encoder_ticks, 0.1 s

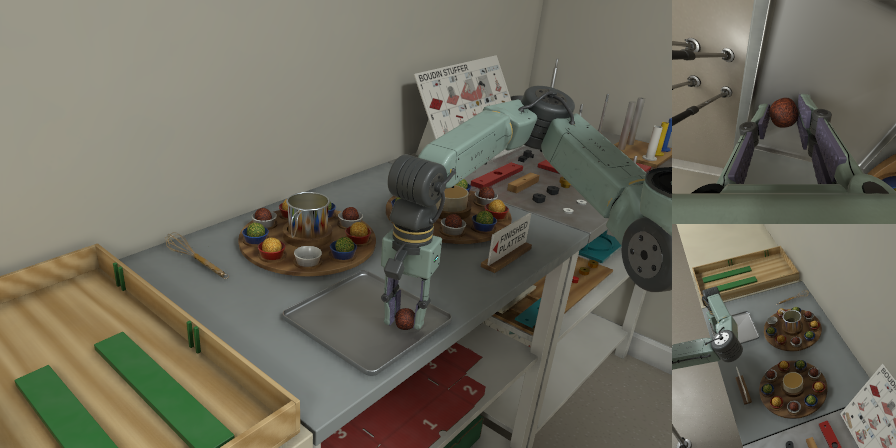R joints 31 106 -86 126 -75 84 -13, 546 210 854, -1 0 -100, 96 30 -1, 35. Torso joints 612. Base. Camera 44 891 1445, 63 -63 -45, -70 -71 2
2405,3251,1066,3481,1197,3001,1901,35,612,0,0,2048

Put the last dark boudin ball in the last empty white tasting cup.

2407,3256,1076,3477,1207,3008,1896,33,613,0,0,2048
